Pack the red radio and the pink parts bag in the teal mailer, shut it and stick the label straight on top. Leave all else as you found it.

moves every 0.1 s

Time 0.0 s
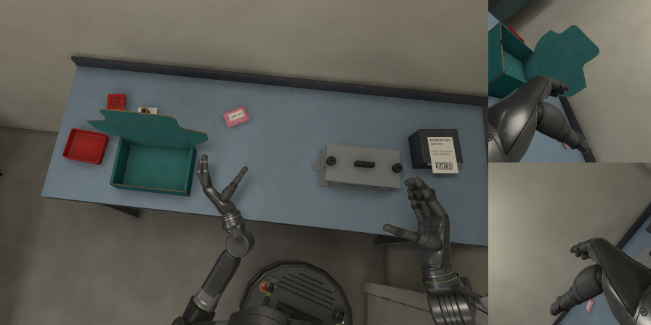C574 R580668276421483559559504580096t515488623i521606624m504606625r487607622l472604602e642744226 L486727312527487595596505473096t515512623i521394624m504394625r487393622l472396602e462758196

R501499500 L501499500
R501496499e511490500 L501496500
R501489499e528469498 L501488500e500491500
R501480498e533456495 L501479499e500484500
R503500500500500501500 L502499499
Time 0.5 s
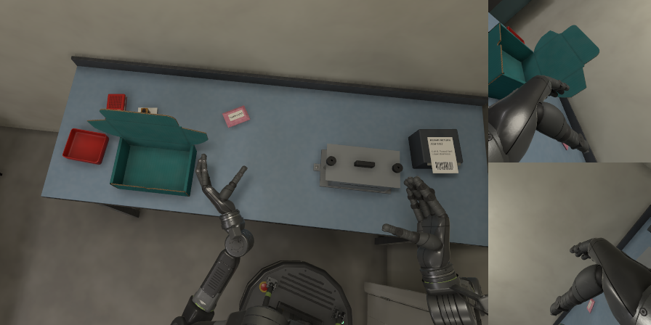C574 R579667276421483559559504580096t515488623i521606624m504606625r487607622l472604602e646740226 L485727313527488595596505473096t515512623i521394624m504394625r487393622l472396602e462757196

hold
L502496499
R502500500
hold
hold
B495504507
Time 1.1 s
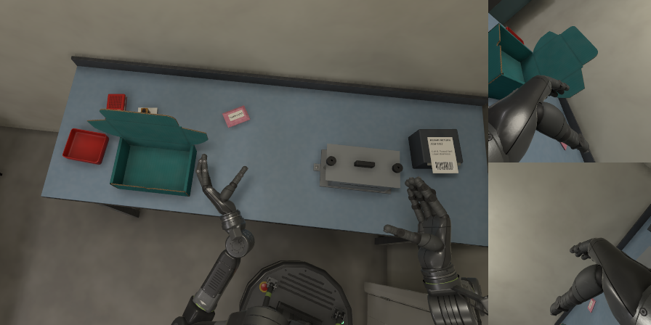C574 R579666275421482559559504581096t515488623i521606624m504606625r487607622l472604602e646740226 L486725312527487595596505473096t515512623i521394624m504394625r487393622l472396602e462757196

B485511521
B473519538
B462526552
B455531562
B451532566
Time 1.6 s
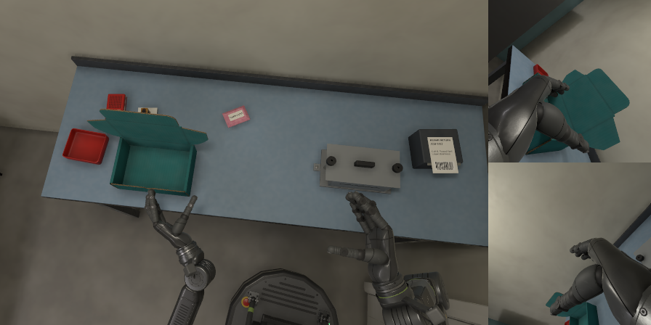C574 R544666264412482544544504590096t515488623i521606624m504606625r487607622l472604602e622740228 L445725285510487599599504490096t515512623i521394624m504394625r487393622l472396602e445757170

B451532565
B456529560
B463525552
B473518538
B485510521
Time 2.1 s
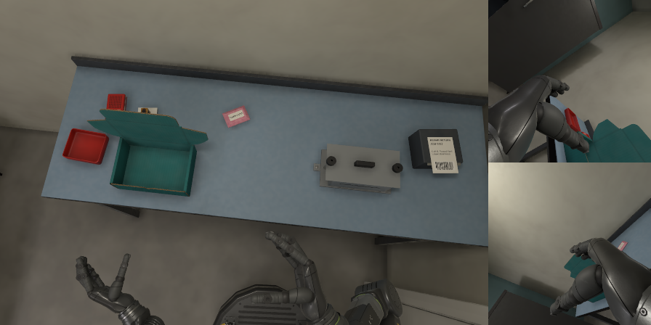C574 R509666245405482527526504596096t515488623i521606624m504606625r487607622l472604602e590740224 L408725246492487599599504509096t515512623i521394624m504394625r487393622l472396602e429757132

hold
hold
hold
hold
hold
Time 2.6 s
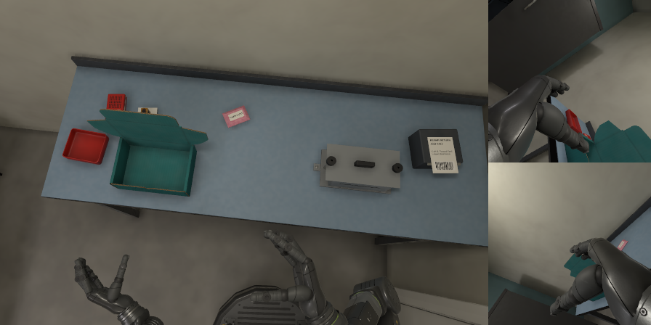C574 R509666246405482526526505597096t515488623i521606624m504606625r487607622l472604602e588740224 L409725247491487599599505509096t515512623i521394624m504394625r487393622l472396602e428757129

hold
hold
hold
hold
hold
R501499500
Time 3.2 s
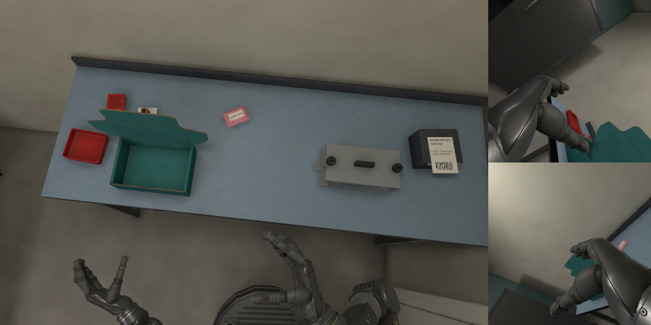C574 R509666246405482526526505597096t515488623i521606624m504606625r487607622l472604602e588740224 L408725246491487599599505510096t515512623i521394624m504394625r487393622l472396602e428757129

R501494499e515483505 L501494500e500496500
R501486499e528464507 L501485500e499488500
R502477499e523459503 L502476500e499481500
R502474500500500500500e510467498 L501473500e498478501
R501472500e503472497 L500472500e497478502
